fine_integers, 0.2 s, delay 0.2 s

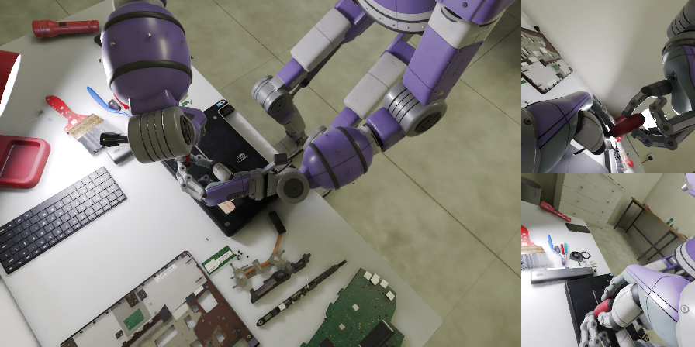R 491 -6 159, 3 3 -100, -76 -65 -4, 19, tips 15 30 124, 23 64 126, 6 64 125, -10 40 66. L 493 -3 106, 21 -98 1, -98 -20 5, 9, tips 15 -32 125, 24 -56 125, 6 -57 125, -11 -40 57. Base. Camera 655 340 788, -35 -30 -89, -76 65 8
49099,-637,15859,-28166,12962,-214,1909,1549,2972,12424,2335,6361,12567,614,6400,12534,-994,4031,6634,49349,-260,10630,13668,-10539,13307,931,1459,-3231,12467,2402,-5627,12526,648,-5695,12498,-1067,-4026,5743,0,0,0

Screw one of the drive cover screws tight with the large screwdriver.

49067,-540,15570,-28087,13131,-220,0,1852,5887,11198,2115,4744,11947,564,4962,11900,-994,4031,6334,49343,-257,10618,13667,-10539,13306,26,1557,-4365,12155,2295,-5120,12347,567,-5057,12278,-1069,-4023,5751,0,20,0
